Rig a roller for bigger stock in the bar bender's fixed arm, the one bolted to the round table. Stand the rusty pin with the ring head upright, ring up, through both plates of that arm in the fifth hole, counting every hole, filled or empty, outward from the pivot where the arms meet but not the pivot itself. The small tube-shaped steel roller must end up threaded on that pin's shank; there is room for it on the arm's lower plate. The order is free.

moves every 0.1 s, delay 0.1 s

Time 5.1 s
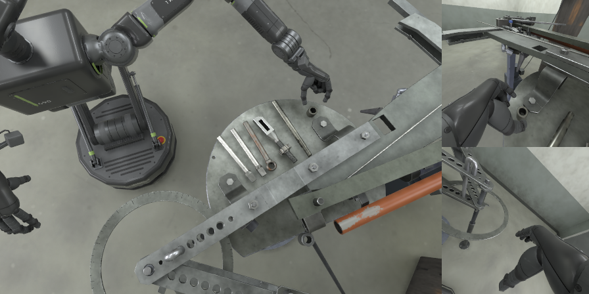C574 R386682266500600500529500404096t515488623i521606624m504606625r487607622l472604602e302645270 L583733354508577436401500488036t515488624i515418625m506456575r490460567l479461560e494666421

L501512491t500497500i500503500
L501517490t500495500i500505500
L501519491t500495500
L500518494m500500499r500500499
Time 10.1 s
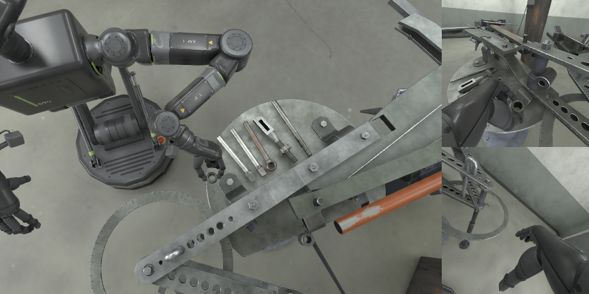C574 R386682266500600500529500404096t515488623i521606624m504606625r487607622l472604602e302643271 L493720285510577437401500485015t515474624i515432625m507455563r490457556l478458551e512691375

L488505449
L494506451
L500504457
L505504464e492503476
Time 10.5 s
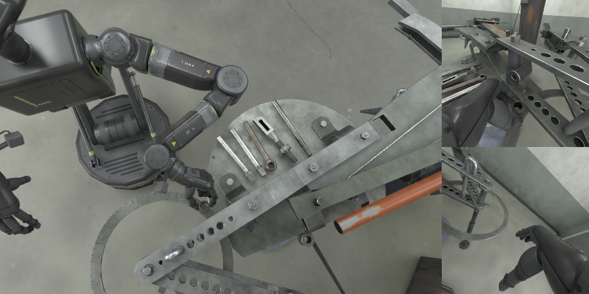C574 R386682266500600500529500404096t515488623i521606624m504606625r487607622l472604602e302643271 L488723264510577437401500485015t515474624i515432625m507455563r490457556l478458551e508699351

L510502471
L512501475
L511501480
L508500485
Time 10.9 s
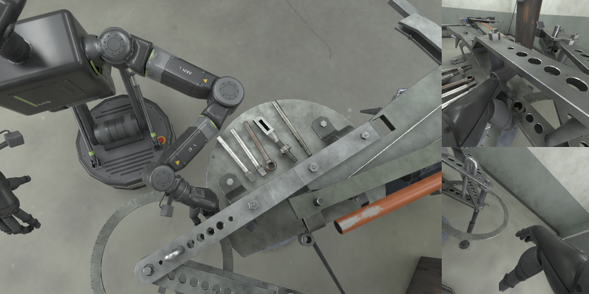C574 R386682266500600500529500404096t515488623i521606624m504606625r487607622l472604602e302643271 L492725251510577437401500485015t515474624i515432625m507455563r490457556l478458551e505700343

L504499492
hold
hold
hold
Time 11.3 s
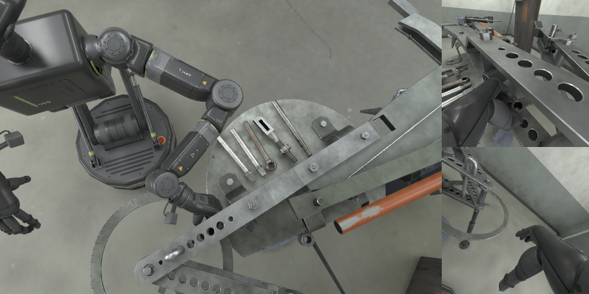C574 R386682266500600500529500404096t515488623i521606624m504606625r487607622l472604602e302643271 L494725248510577437401500486015t515474624i515432625m507455563r490457556l478458551e504701341

hold
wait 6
L499498502
hold
hold
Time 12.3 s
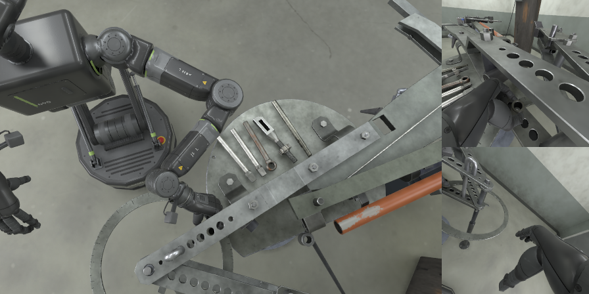C574 R386682266500600500529500404096t515488623i521606624m504606625r487607622l472604602e302643271 L494725248510577437401500485015t515474624i515432625m507455563r490457556l478458551e504701341

hold
L498501501
L497503501
L497504500
L498502500
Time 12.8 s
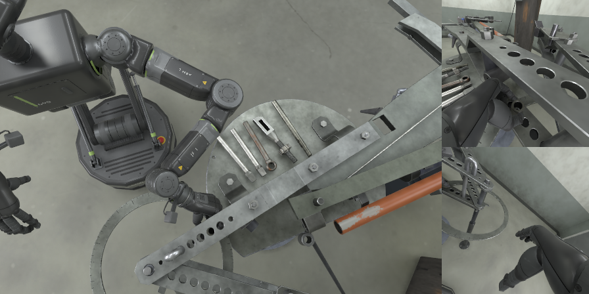C574 R386682266500600500529500404096t515488623i521606624m504606625r487607622l472604602e302643271 L494726249510577437401500485015t515474624i515432625m507455563r490457556l478458551e504701341

hold
L499499501
hold
hold
hold
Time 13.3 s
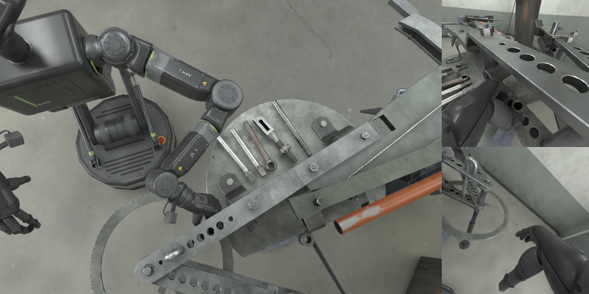C574 R386682266500600500529500404096t515488623i521606624m504606625r487607622l472604602e302643271 L493727248510577437401500485015t515474624i515432625m507455563r490457556l478458551e504702341

Lt500493499i501507499
Lt499500500i500501500
Lt500501500i500499500
Lt500501500i500499500
Lt500502500i500498500
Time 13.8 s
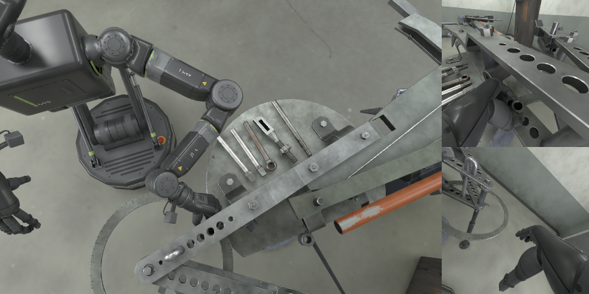C574 R386682266500600500529500404096t515488623i521606624m504606625r487607622l472604602e302643271 L493727248510577437401500485018t514476624i514430625m507455563r490457556l478458551e504702341

Lt500502500i500498500
Lt500507500i500494500m500501504r500502504l500501503
Lt501506500m500502507
Lm500502507r500502507l501502506
Lm500500506
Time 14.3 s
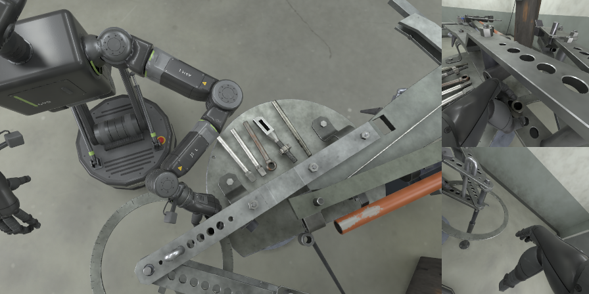C574 R386682266500600500529500404096t515488623i521606624m504606625r487607622l472604602e302643271 L493727248510577437401500485026t515482625i514424625m507457568r490459559l478460554e504702341

Li501500500m500499505r500500504l500500503
Lr500500502l500500502
Lr500500502
Lr500500502
Ll501500501
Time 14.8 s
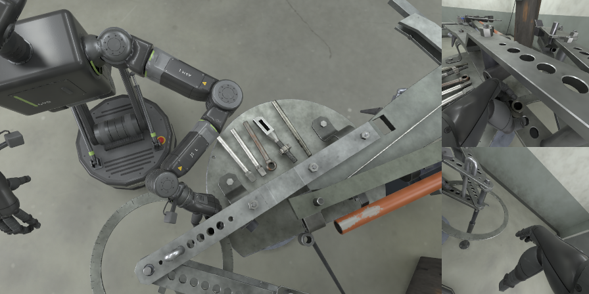C574 R386682266500600500529500404096t515488623i521606624m504606625r487607622l472604602e302643271 L493727248510577437401500485027t515483624i515424625m507456574r490460566l478461559e504702341

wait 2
L498496509
L496492518
L493490526e507493515
L491490529e507492516
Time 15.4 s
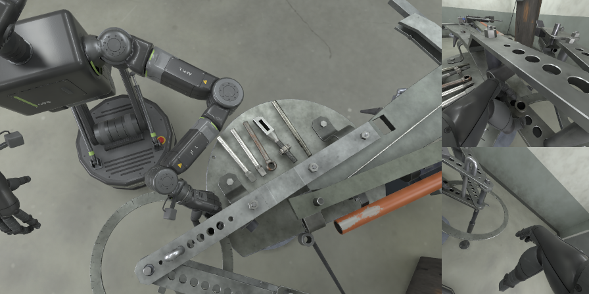C574 R386682266500600500529500404096t515488623i521606624m504606625r487607622l472604602e302643271 L493726252510577437401501485027t515483624i515424625m507456574r490459566l479461559e505701343

L486489536e507493518
L483490542t500497500i500503500e507495520
L489490548501499500500t500495500i500505500e508493527
L500492550502497501500t500495500e508490534
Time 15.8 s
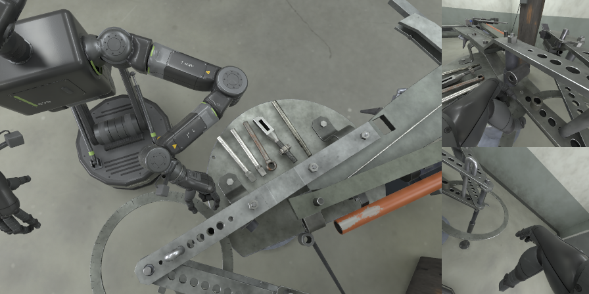C574 R386682266500600500529500404096t515488623i521606624m504606625r487607622l472604602e302643271 L488722266510577437401501486026t515482624i515425625m507456574r490459566l479461559e508699351

L518495547504494502500t500498500e508484542
L533499541505492502500t500493499i500506499m500500499r500500499l500500499
L542500535505492502500t500499500i500501500m499500500r500501500l500500501
L544501533506492502500t500494499i500506499m500500499r500500499l500500499
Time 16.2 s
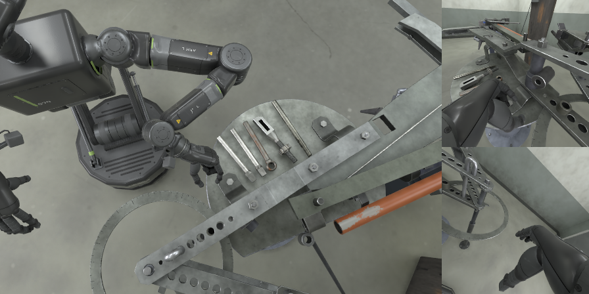C574 R386682266500600500529500404096t515488623i521606624m504606625r487607622l472604602e302643271 L495721285513580441402500478018t515477624i515430625m507456574r490459566l479461559e511693368

L545500532506492502500t500501500i500499500m500500501r500500501l500500501
L544500532505492501500
L544500532505492501500
L545502532505491502500
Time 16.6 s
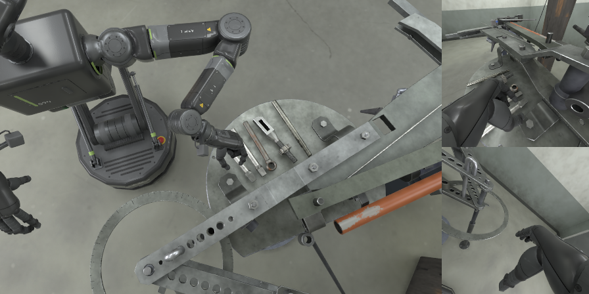C574 R386682266500600500529500404096t515488623i521606624m504606625r487607622l472604602e302643271 L514722298517584449405499468015t515475624i516432625m506457574r490460566l478461560e511685386

L545506529505491502500
L544511524505492501500
L536520510504495501500
L526525497502497500500
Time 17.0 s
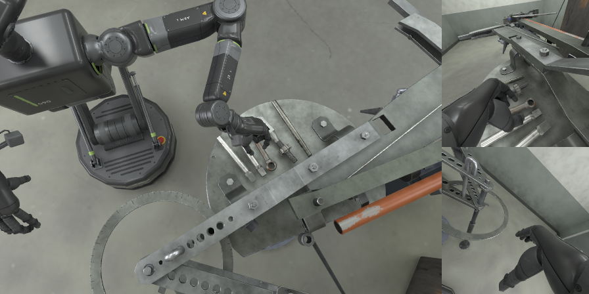C574 R386682266500600500529500404096t515488623i521606624m504606625r487607622l472604602e302643271 L533725310520588457410499457017t515475624i516431625m506456574r490460567l478461560e508679397

L515523491501498500500
L507516491
L502507495
R498499501
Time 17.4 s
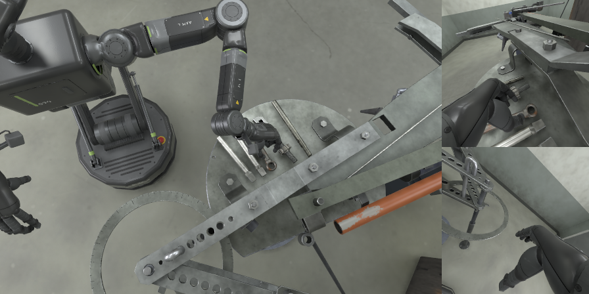C574 R386682266500600500529500404096t515488623i521606624m504606625r487607622l472604602e302643271 L541734308521589460411499454017t515475624i516431625m506456574r490460567l478461560e509682393

hold
hold
hold
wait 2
L501504498
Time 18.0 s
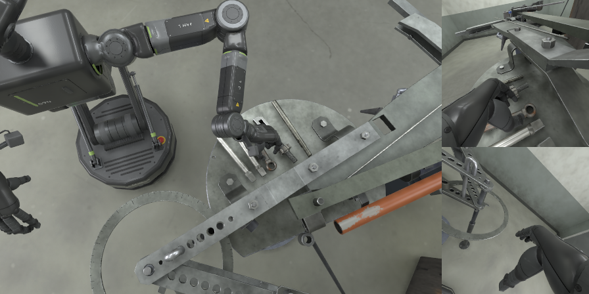C574 R386682266500600500529500404096t515488623i521606624m504606625r487607622l472604602e301643271 L541735307521589460411500454017t515475624i516431625m506456574r490460567l478461560e510683393

L503510495
L503515494
L503515495
L502513498
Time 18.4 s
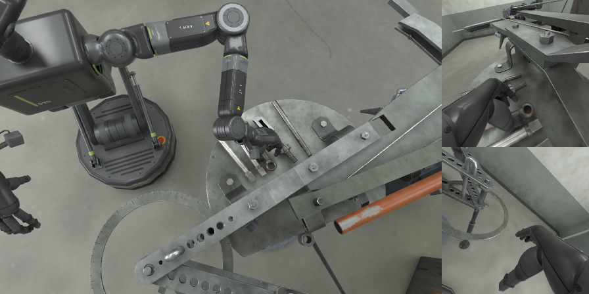C574 R386682266500600500529500404096t515488623i521606624m504606625r487607622l472604602e301643271 L542739305521589460411500454017t515475624i516431625m506456574r490460567l478461560e510684391

L500511499
L499511500500500499500
L499510500
L499505501
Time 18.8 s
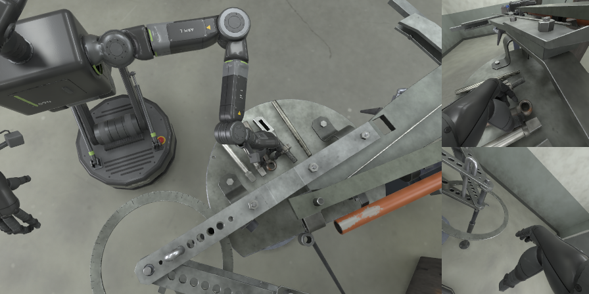C574 R386682266500600500529500404096t515488623i521606624m504606625r487607622l472604602e301643271 L543745305521589460411500453017t515476624i516431625m506456574r490460567l478461560e510686389

hold
hold
Lt499498500i499501500
Lt499496500i499503500
hold
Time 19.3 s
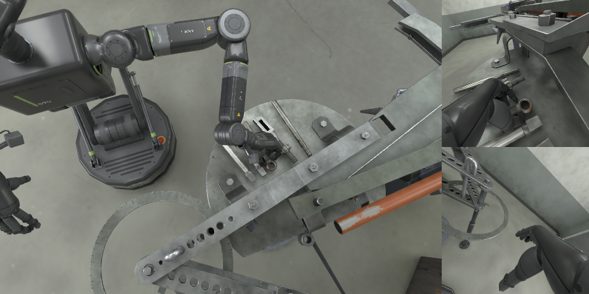C574 R386682266500600500529500404096t515488623i521606624m504606625r487607622l472604602e301643271 L543746305521589460411500454017t516476624i515431625m506456574r490460567l478461560e510686389

Lt499501500i500504500
Lt500502500i501504500
L499499500i501504500
Li500504500
